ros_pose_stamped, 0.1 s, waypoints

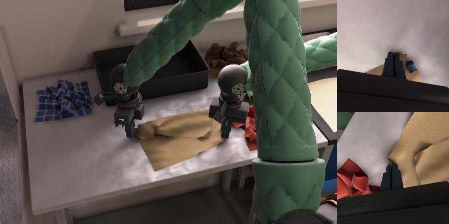R 587 256 13, 0 2 -100, 34 94 2, 2. L 603 551 26, 2 -1 -100, 93 -36 2, 2. Camera -356 519 943, 75 -7 -66, -9 -100 0
right_pose: {position: {x: 0.5868, y: 0.2559, z: 0.0134}, orientation: {x: 0.174, y: 0.985, z: 0.010, w: 0.001}}
right_gripper: {position: 0.0018}
left_pose: {position: {x: 0.6032, y: 0.5509, z: 0.0257}, orientation: {x: 0.825, y: 0.565, z: 0.005, w: 0.007}}
left_gripper: {position: 0.0015}

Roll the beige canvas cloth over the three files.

right_pose: {position: {x: 0.5715, y: 0.2559, z: 0.0172}, orientation: {x: 0.199, y: 0.980, z: 0.000, w: 0.002}}
right_gripper: {position: 0.0005}
left_pose: {position: {x: 0.6161, y: 0.5466, z: 0.0551}, orientation: {x: 0.771, y: 0.637, z: 0.001, w: -0.003}}
left_gripper: {position: 0.0000}
